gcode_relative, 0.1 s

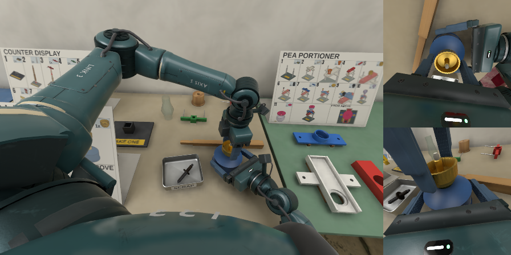R 438 113 34, 41 88 -24, 91 -42 1, 107. L 435 109 90, 0 0 -100, -75 -66 0, 63. Base. Head 32 46. Camera 98 43 513, 59 37 -72, 53 -84 0

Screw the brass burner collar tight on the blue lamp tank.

T1 G91 G1 X0.0 Y0.0 Z0.0 A0.0 B0.0 C0.0 S109.9
T2 G91 G1 X0.0 Y0.0 Z0.0 A0.0 B0.0 C0.0 S72.5
